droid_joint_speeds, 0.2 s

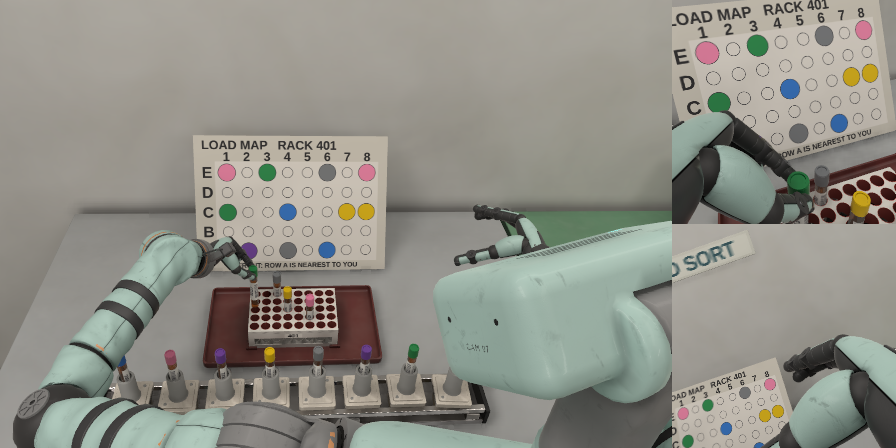R joints 49 15 -29 136 45 -105 136, 412 46 392, 30 88 -37, 95 -26 16, 81, tips 13 -10 103, 18 89 104, 3 90 105. L joints 13 67 -5 94 96 -53 50, 513 405 159, 19 -61 -77, -95 -30 1, 6, tips 13 -25 105, 13 -49 106, 5 -37 53. Torso joints 325. Camera -219 154 883, 78 10 -62, 17 -98 5

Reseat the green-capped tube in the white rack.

[0.00, 0.00, 0.00, 0.00, 0.00, 0.00, 0.00, 0.00, 0.000, 0.000, 0.000, 0.000, 0.000, 0.000, 0.000, 0.000, 0.000, -0.03, -0.02, 0.00, 0.03, -0.08, 0.06, 0.03, 1.00, 0.000, 0.000, 0.000, 0.000, 0.000, 0.000, 0.000, 0.000, 0.000, 0.000]
